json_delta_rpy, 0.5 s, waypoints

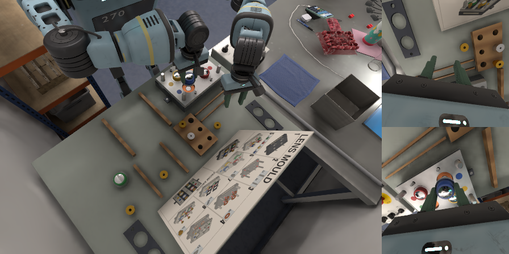R 478 61 110, 1 0 -100, -8 -100 0, 41. L 648 141 102, 19 -7 -98, -34 -94 0, 43. Base. Camera 839 -220 712, -29 27 -92, 56 83 6

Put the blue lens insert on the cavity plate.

{"right": {"position": {"x": 1.1, "y": 1.7, "z": -24.0}, "rotation": {"roll": 0.2, "pitch": 0.0, "yaw": 0.0}, "grip": 0.27}, "left": {"position": {"x": 0.2, "y": -0.5, "z": -1.0}}, "base": {"forward": 0.3, "left": -0.1, "turn_left": 0.0}}
